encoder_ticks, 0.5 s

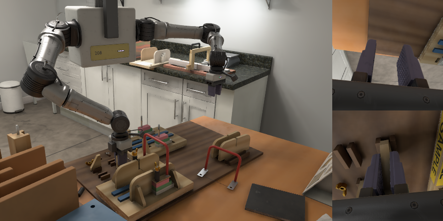R joints 73 33 -114 94 -110 59 -25, 475 -164 61, 1 0 -100, 100 9 1, 11. L joints 84 72 -100 113 82 -77 -133, 438 390 249, 0 0 -100, 8 -100 0, 33. Torso joints 573. Base. Camera 1436 -668 698, -74 56 -36, 60 80 3
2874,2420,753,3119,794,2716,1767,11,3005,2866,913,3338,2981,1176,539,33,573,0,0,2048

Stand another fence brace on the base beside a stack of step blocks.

2981,2432,793,3244,860,2825,1914,0,3006,2866,914,3338,2982,1175,538,33,572,0,0,2048
